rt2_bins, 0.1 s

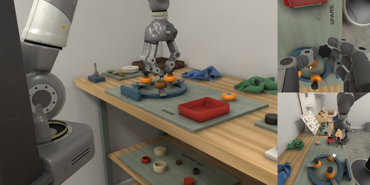R 569 -120 149, 1 0 -100, -75 66 -1, 28, tips 0 -25 175, 30 17 177, 0 27 178, -30 18 177. Base. Camera -459 -531 390, 86 43 -28, 43 -90 -6

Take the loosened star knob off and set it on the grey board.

0 120 124 115 128 128 125 232 128 128 128 128 128 128 128 128 128 128 128 128 128 128 128
